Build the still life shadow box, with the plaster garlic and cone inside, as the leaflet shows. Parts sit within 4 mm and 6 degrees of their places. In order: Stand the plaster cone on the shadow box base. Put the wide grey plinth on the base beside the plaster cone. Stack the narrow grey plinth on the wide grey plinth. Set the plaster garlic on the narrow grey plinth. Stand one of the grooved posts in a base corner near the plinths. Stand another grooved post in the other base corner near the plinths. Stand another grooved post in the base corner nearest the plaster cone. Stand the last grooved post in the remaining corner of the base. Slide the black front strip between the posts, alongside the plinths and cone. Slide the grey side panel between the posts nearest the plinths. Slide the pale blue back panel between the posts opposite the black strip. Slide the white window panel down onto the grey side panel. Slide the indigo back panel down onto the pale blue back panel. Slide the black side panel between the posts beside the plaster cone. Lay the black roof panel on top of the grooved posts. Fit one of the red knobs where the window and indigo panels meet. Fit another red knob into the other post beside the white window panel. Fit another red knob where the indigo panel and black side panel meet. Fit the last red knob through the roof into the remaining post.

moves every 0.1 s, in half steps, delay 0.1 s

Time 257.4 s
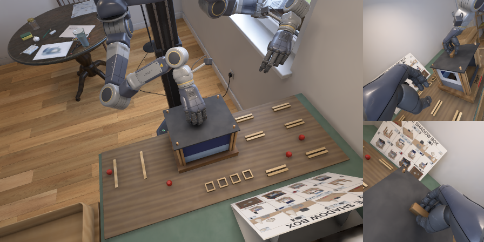C553 R498657366501600499537498407012t516535624i521562625m504561624r487560621l472560609e416640385 L565639407466591476531535588019t515470624i524436625m506436625r490460566l478461560e584633511

R497496501t500499500i500501500m500501500r500501500l500501500 L520548443509490492500
R498492499t500498500i500502500m500502500r500502500l500503500 L524560436509488490500e521490454
R497468501t500497500i500503500m500504500r500504500l500504500 L526566433509488490500e519494447
R491440503499496497500t500497500i500504500m500505500r500505500l500505500 L526566433509488490500e517496440
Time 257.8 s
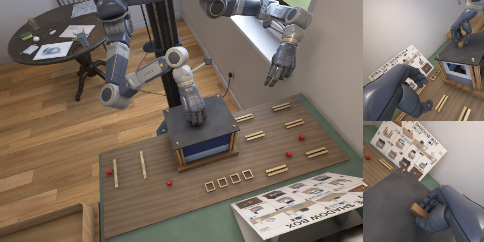C553 R498657366501600499537498407016t516532624i521564626m504563624r487561622l472561609e417640385 L570649395473594480526527592037t515479624i524427625m506427625r490460566l478461560e588632503

R469424505497488491500t500491500i500506500m500506501r500509500l500509500 L526568431508486488500e516494438
R442422503496482486500t500493500l500509500 L526568431508486488500
R415438504497480484500m500503501 L524566430510486488500
R396462505497478484500 L524566430510486488500
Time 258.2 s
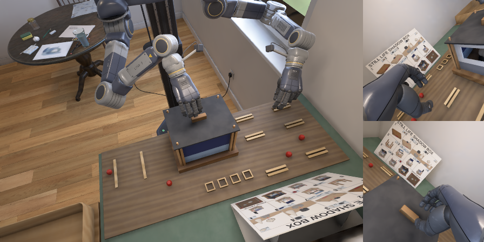C553 R492642366507600497543494410029t515525624i521569626m504569625r487569622l472570609e411636383 L577665380481597485519519596039t515480624i524427625m506427625r490460566l478461560e591631489

R389480505495478484500m500501500e393548560 L526566431508486488500
R387490506494478486500e397554579 L528568431508486488500
R387496506496478486500e416562593 L528568431508486488500
R387500504497478484500e437564600 L526568433509486490500
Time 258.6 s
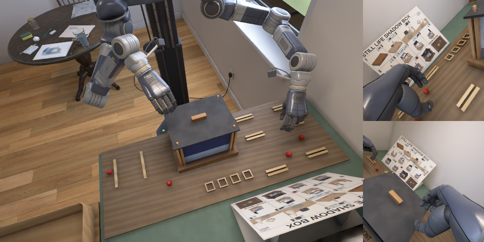C553 R469636367520598495557484419032t515523624i521570626m504570625r487571622l472572609e389646396 L583680365490599491511510599039t515480624i524426625m506427625r490460566l478461560e591631472

R387502504495478484500e454558599 L527566435509488490500
R387502504494478486500e470546587 L526564439507488490500
R390502503496478486500e483532572 L518554455505490491500
R398504503497480489500e489522555 L510542474502494492500
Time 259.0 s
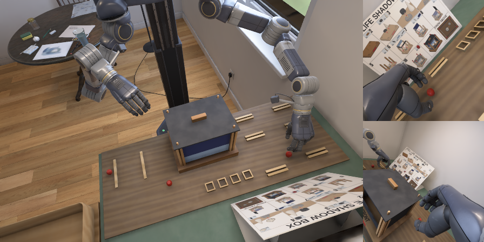C553 R445636367532594495566474430032t515523624i521570626m504570625r487571622l472572609e378658417 L589695350497600498502502600039t515480624i524426625m506427625r490460566l478461560e586633454

R418508506497484491500e494514538 L506522489501496496500
R442512505498486493500 L501506498
R470508503499492496500
R491502501
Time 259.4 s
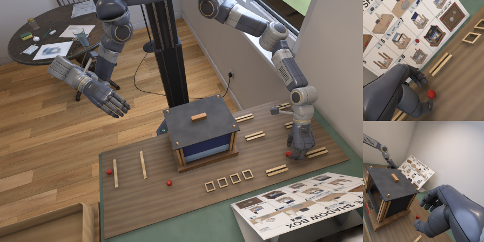C553 R428638368541591497572466440032t515523624i521570626m504570625r487571622l472572609e377663427 L591701347500600500499500600039t515480624i524426625m506427625r490460566l478461560e582634448

hold
hold
hold
hold
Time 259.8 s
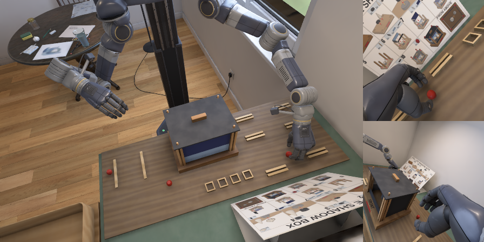C553 R427638368541591498573465441032t515523624i521570626m504570625r487571622l472572609e377663428 L591701346500600500499500600039t515480624i524426625m506427625r490460566l478461560e582634448

R501500503
hold
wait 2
L499514502
L499530504
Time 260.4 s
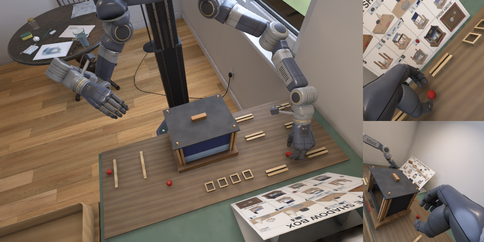C553 R427638368541591498573465441032t515523624i521570626m504570625r487571622l472572609e377663428 L591701346500600500499500600039t515480624i524426625m506427625r490460566l478461560e582634448

L499534504
L501526504
L501514504
L499502502
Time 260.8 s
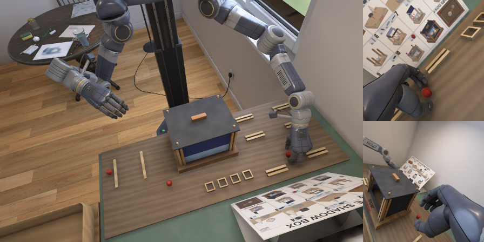C553 R427638368541591498573465441032t515523624i521570626m504570625r487571622l472572609e377663428 L591707347500600500499500600039t515480624i524426625m506427625r490460566l478461560e580637447

hold
hold
Lt500496500i500504500m500504500
Lt500489500i500512500m500512500
Lt500489500i500512500
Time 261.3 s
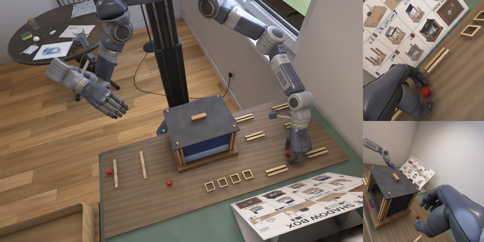C553 R427638368541591498573465441032t515523624i521570626m504570625r487571622l472572609e377663428 L591708347500600500499500600035t515478624i524428625m506429625r490460566l478461560e580637447

Lt500490500i500511500m500511500
Lt500498500m500505500
Lt500498499i499502499m500501499
Lt501491497i499503498m500503497r500500498l501499498
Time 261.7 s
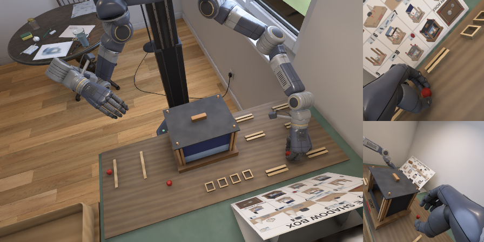C553 R427638368541591498573465441032t515523624i521570626m504570625r487571622l472572609e377663428 L591708347500600500499500600018t515472625i524439626m506439626r490460566l478461560e580637447

Lt502484495i498505497m500505496r500500497
Lm500506497l501499497
L499494502t501486496i499507498m500507498r500500497
L499486502i499508498r500500497l500500498
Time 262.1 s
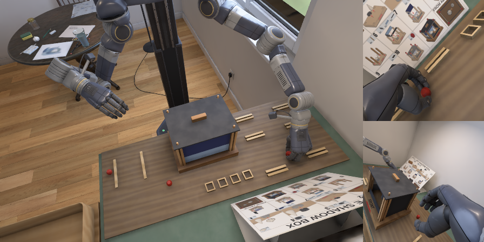C553 R427638368541591498573465441032t515523624i521570626m504570625r487571622l472572609e377663428 L591708347500600500499500600017t516470624i523438625m506438624r490460563l479460557e580637447

L497464503l500500498
L492442504r500500497l500500498e520468509
L480422504e525456512
L463412505i499507498r500499497l500499498e524456512
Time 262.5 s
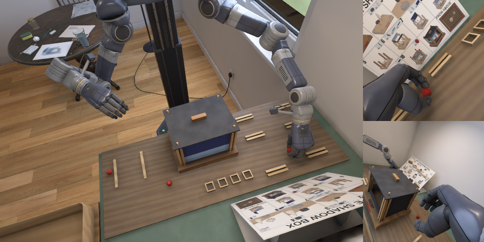C553 R427638368541591498573465441032t515523624i521570626m504570625r487571622l472572609e377663428 L590699347500600500499500600017t515470624i524439625m506438625r490460560l479460555e583634449

L447412508e521454513
L436418511e518452510
L427424511r500499498l500499498
L423430511
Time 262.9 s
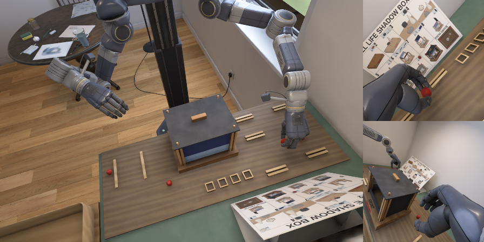C553 R427638368541591498573465441032t515523624i521570626m504570625r487571622l472572609e377663427 L578680348500600500499500600017t515470624i524439625m506438625r490459558l479459553e588623452

L417432511
L414434513r499499499
L414436513e496460480
L416436513e493454475
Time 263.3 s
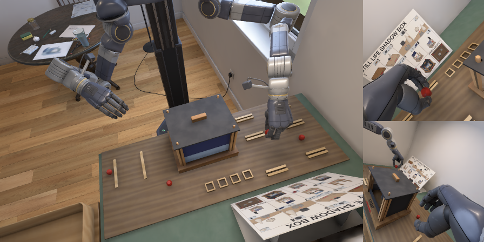C553 R427638368541591498573465441032t515523624i521570626m504570625r487571622l472572609e377663427 L559666351500600500499500600017t515470624i524439625m506438625r490458556l478458551e589615451

L414438513
L414440513
L415446511
L419460512e478468464
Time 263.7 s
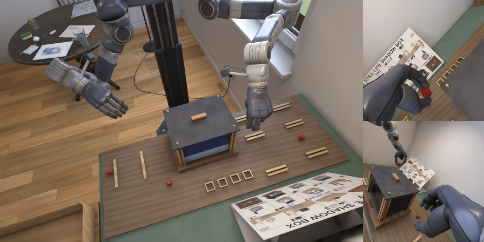C553 R427638368541591497573465441032t515523624i521570626m504570625r487571622l472572609e376663427 L541652353500600500499500600017t515470624i524439625m506438625r490457556l478458551e587606445

L440492510
L467520506
L488522505
hold
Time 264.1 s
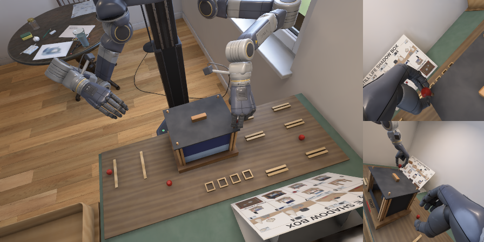C553 R426639368541591498573465440032t515523624i521570626m504570625r487571622l472572609e377663427 L529652354500600500499500600017t515470624i524439625m506438625r490457556l478458551e583603439

hold
hold
hold
L502500501
L503504499498500499500
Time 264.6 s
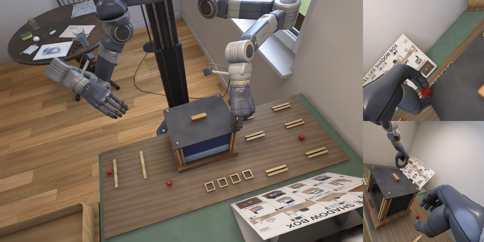C553 R427638368541591498573465441032t515523624i521570626m504570625r487571622l472572609e377663427 L529652354500600500499500600017t515470624i524439625m506438625r490457556l478458551e583604439

L502506501
L501508503
L501508503
L501508503
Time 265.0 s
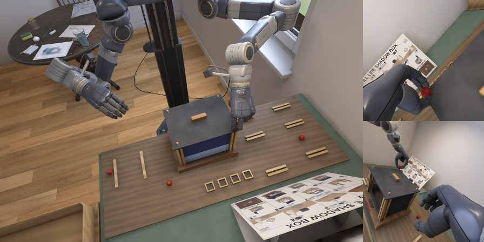C553 R427638368541591498573465441032t515523624i521570626m504570625r487571622l472572609e377663427 L530654354500600500499500600017t515470624i524439625m506438625r490457556l478458551e583605439

L499508502
L499508504
L499508504
L501506503
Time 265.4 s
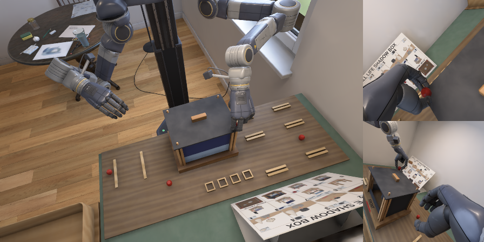C553 R427638368541591498573465441032t515523624i521570626m504570625r487571622l472572609e377663427 L530656354500600500499500600017t515470624i524439625m506438625r490457556l478458551e583606439

hold
L501500503
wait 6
L501498503
hold
hold
hold
Lt500493498i499503499m500504498
L499496502t499500500i500501500m500501500
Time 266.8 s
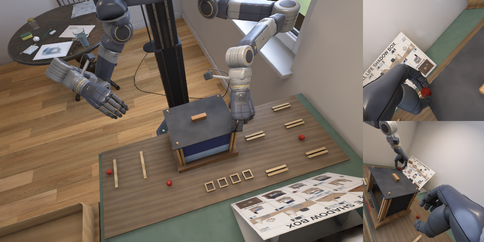C553 R427638368541591498573465441032t515523624i521570626m504570625r487571622l472572609e377663427 L530657354500600500499500600017t515470624i524439625m506438625r490457556l478458551e583607439

Lt500502500i500498500m500498500
L501492503t500502500i500497500m500497500
L501472503t500503500i500496500m500496500
L505448504t500507500i500491500m500491500r500501502l500501501e501472503
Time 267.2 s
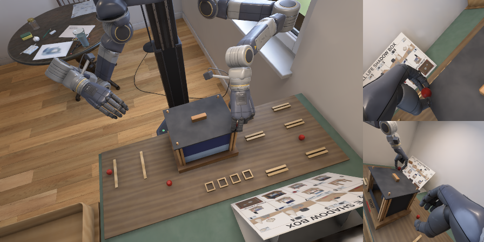C553 R427638368541591498573465441032t515523624i521570626m504570625r487571622l472572609e377663427 L530656354500600499499501600021t515472624i524437625m506437625r490457556l478458551e583606439

L529440509i500491500m500491500r501503503l500500503e508466515
L556450514r500502506l500501503e519478533
L579486515r500501504l501502506e527508546
L591524516r500500503e528528551
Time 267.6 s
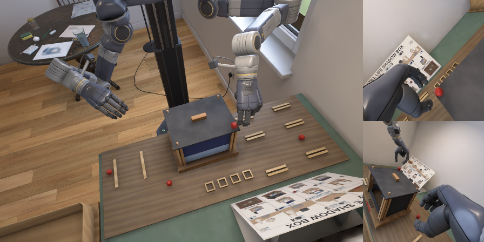C553 R426639368542591498572465440032t515523624i521570626m504570625r487571622l472572609e377663427 L536645355500600499499501600036t515479624i524428625m506427625r490460559l478459553e586601444

L591548516r500499504l500500503e525536552
L588554515l500500502e519538546
Re495498494 L583556516r500500502e515538545
L583556516r500500502e511536539
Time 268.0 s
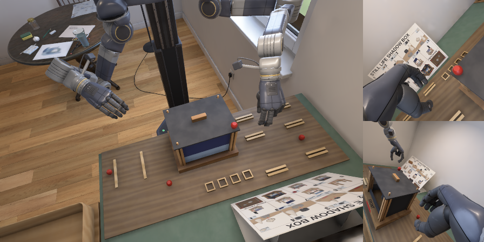C553 R427639368541591498573465441032t515523624i521570626m504570625r487571622l472572609e377663427 L556653358500600500499500600038t515479624i524427625m506427625r490459564l478460558e591608455

L583558516
L583560516r500500501l501500501
L583556516
L583558516500500500500e499532523
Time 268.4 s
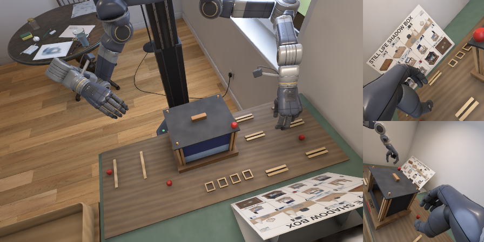C553 R427638368541591498573465441032t515523624i521570626m504570625r487571622l472572609e377663427 L574666361500600500499500600038t515480624i524427625m506427625r490459566l478461559e593617464

L583558516
L581558515
L581558515
L579560515
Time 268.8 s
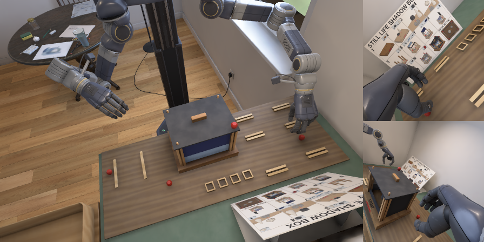C553 R427638368541591497573465441032t515523624i521570626m504570625r487571622l472572609e377663428 L593679364500600500499500600038t515480624i524427625m506427625r490460566l479461560e592625468

L570564512e489528488
L558568510
L537560508
L515546505
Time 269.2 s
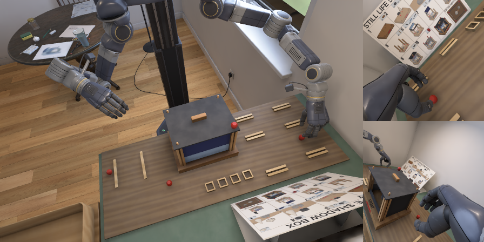C553 R427638368541591497573465441032t515523624i521570626m504570625r487571622l472572609e377663427 L609694366500600500499500600038t515480624i524427625m506427625r490460566l479461560e590632466

L505524504
hold
hold
hold
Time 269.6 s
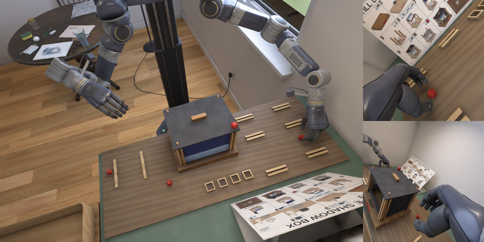C553 R427638368541591497573465441032t515523624i521570626m504570625r487571622l472572609e377663427 L611701367500600500499500600038t515480624i524427625m506427625r490460566l479461560e588636465

hold
hold
L498498499
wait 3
L497514501
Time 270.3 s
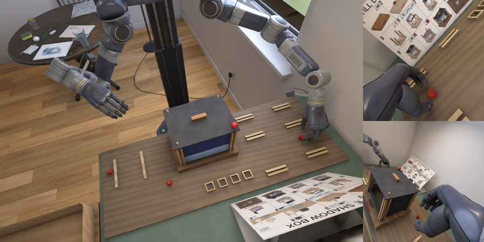C553 R427638368541591498573465441032t515523624i521570626m504570625r487571622l472572609e377663427 L611701366500600500499500600038t515480624i524427625m506427625r490460566l479461560e588636465

L495530503
L495532503
L497524501
L499514502502500501500
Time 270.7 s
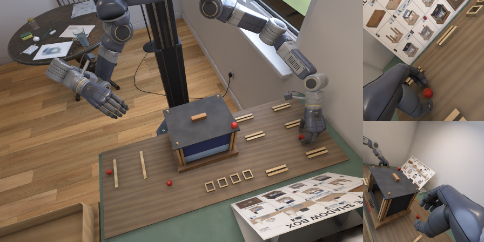C553 R427638368541591498573465441032t515523624i521570626m504570625r487571622l472572609e377663427 L610706366500600500499500600038t515480624i524427625m506427625r490460566l479461560e586638464

L499504504
hold
hold
Lt500497500i500504500m500504500
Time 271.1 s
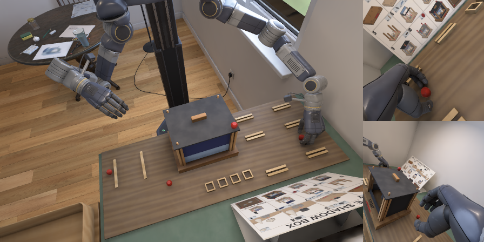C553 R427638368541591498573465441032t515523624i521570626m504570625r487571622l472572609e377663427 L610708367500600501499499600038t515480624i524427625m506427625r490460566l479461560e586639463

Lt500489500i500512500m500512500
Lm500512500
Lt500490501i499511500m500511500
Lt500498501
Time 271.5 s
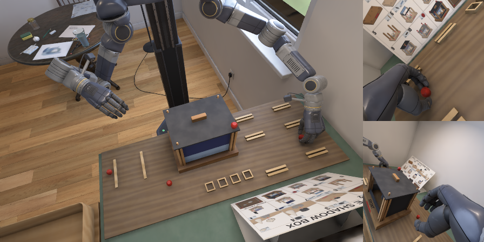C553 R427638368541591498573465441032t515523624i521570626m504570625r487571622l472572609e377663427 L610708367500600501499499600021t515472624i524436626m506436626r490460566l479461560e586639463

Lt500497499i499502499m500502499l500500499
Lt501490496i499503498m500504497r500500497l500500497
Lt502484494i499505497m499506496
Lr500500497
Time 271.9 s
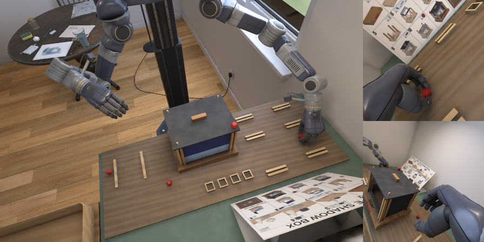C553 R427638368541591498573465441032t515523624i521570626m504570625r487571622l472572609e377663427 L610708367500600501499499600018t515471625i524439625m506438626r490460565l479461559e586639463

L498494499t501485496i499508498m499508497r500500497l501500498
L497486501m500509497l501499498
L488468505r500500497l501499498
L474452509r500500497l500500498e517474526
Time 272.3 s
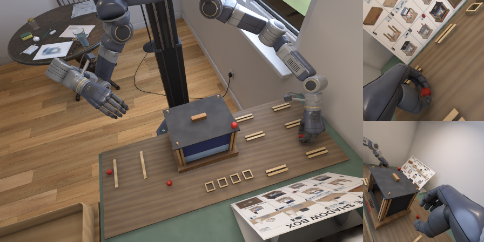C553 R427638368541591498573465441032t515523624i521570626m504570625r487571622l472572609e377663427 L610707366500600501499499600016t516470624i524439625m506438625r490460561l479460556e586639463

L448444517e521470538
L428442523m500508497r500499497l500500498e519472546
L416442526500500500500e516472541
L412442527e513472531
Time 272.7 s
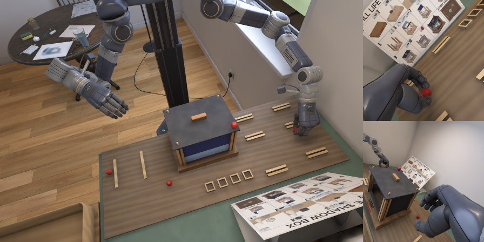C553 R427638368541591498573465441032t515523624i521570626m504570625r487571622l472572609e377663427 L600695370500600500499500600016t515470624i524439625m506439625r490460559l479460553e590633472

L410444526t500485495r499499499l500499498e511472526
L410444526e509472518
L412444525e508474509
L414444527r500499499e507476504
